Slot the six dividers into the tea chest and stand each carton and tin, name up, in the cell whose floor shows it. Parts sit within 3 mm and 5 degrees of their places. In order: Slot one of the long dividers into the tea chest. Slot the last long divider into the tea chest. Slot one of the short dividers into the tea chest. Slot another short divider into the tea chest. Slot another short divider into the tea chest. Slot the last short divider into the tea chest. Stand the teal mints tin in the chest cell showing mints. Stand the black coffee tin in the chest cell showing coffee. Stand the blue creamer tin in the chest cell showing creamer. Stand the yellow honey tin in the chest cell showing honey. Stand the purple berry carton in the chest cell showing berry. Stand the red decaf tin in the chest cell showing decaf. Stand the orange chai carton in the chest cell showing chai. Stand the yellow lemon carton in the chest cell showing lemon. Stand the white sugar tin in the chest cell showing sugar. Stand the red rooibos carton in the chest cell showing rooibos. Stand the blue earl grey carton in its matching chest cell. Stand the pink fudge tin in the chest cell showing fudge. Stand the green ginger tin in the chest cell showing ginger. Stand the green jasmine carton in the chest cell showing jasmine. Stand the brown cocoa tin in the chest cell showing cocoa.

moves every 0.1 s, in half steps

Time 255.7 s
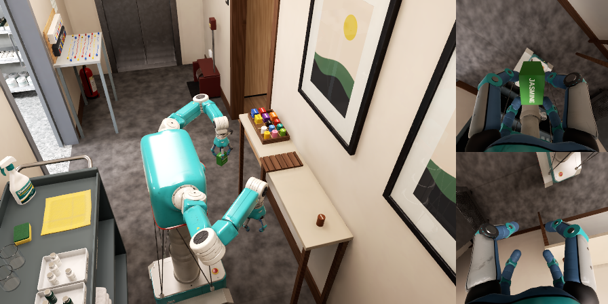C540 R528788474500600500573500569059t500464623i536500623m500536623r464500623e485743416 L489818622500600500599500514052t500533623i533500623m500467623r467500623e458774686

Li488502497m499512497r512502497 B498531555
Li488502497m499512497r512502497 B498533553
R500498500 Li488502497m499512497r512502497 B499534547
Li488502497m499512497r512502497 B501535544
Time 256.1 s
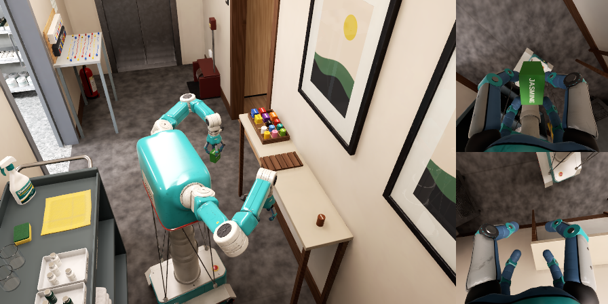C540 R538788487500600500562500578059t500464623i536500623m500536623r464500623e503743424 L479818628500600500596500528052t500533623i533500623m500467623r467500623e439774687

Li488502497m499512497r512502497 B503537536
L503498502i488502497m499512497r512502497 B504538522
Li488502497m499512497r512502497 B505538510
R496498495 Li488502497m499512497r512502497 B507539499
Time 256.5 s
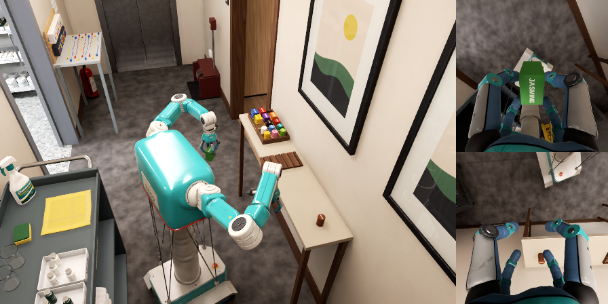C540 R543788496500600500556500583059t500464623i536500623m500536623r464500623e514743430 L473818632500600500593500536052t500533623i533500623m500467623r467500623e428774687

Li488502497m499512497r512502497 B514539485
R498496499 L500498500i488502497m499512497r512502497 B525539464
Li488502497m499512497r512502497 B536537443
R507502500 Li488502497m499512497r512502497 B546536427
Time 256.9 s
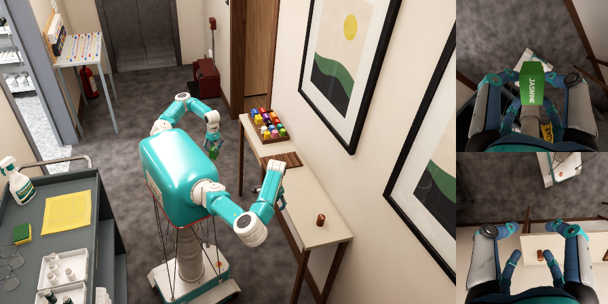C540 R549787498500600500557500582059t500464623i536500623m500536623r464500623e519743432 L482818635500600500594500534052t500533623i533500623m500467623r467500623e438774691

R499500497 L503498499500502500500i488502497m499512497r512502497 B554534415
Li488502497m499512497r512502497 B560531407
R501498498 Li488502497m499512497r512502497 B565527401
L504498498i488503497m499512497r512502497 B568525398
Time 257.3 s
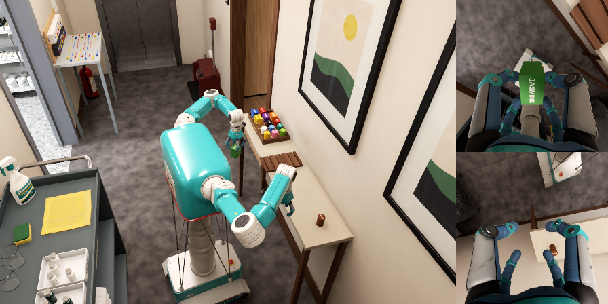C540 R558787490500600500571500571059t500464623i536500623m500536623r464500623e516743431 L516818637500600500599500516052t500533623i533500623m500467623r467500623e483774700

Li488503497m499512497r512503497 B567522399
L498498499i488503497m499511497r512503497 B564519405
Li488503497m499511497r512503497 B559517412
Li488503497m499511497r512503497 B551515420
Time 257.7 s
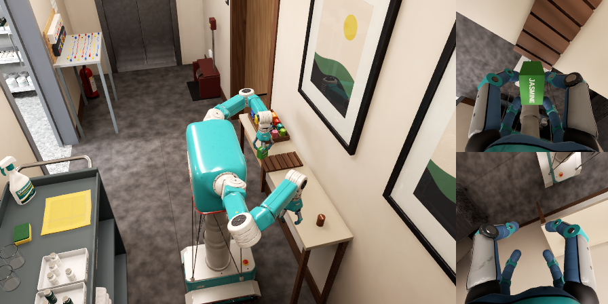C540 R566787481500600500583500555059t500464623i536500623m500536623r464500623e513743431 L554818633500600500600500496052t500533623i533500623m500467623r467500623e535774701

R498498499 Li488503497m499511497r512503497 B541513430
R496496499 Li488503497m499511497r512503497 B529511443
Li488503497m499511497r512503497 B517510456
R494496498 Li488503497m499511497r512503497
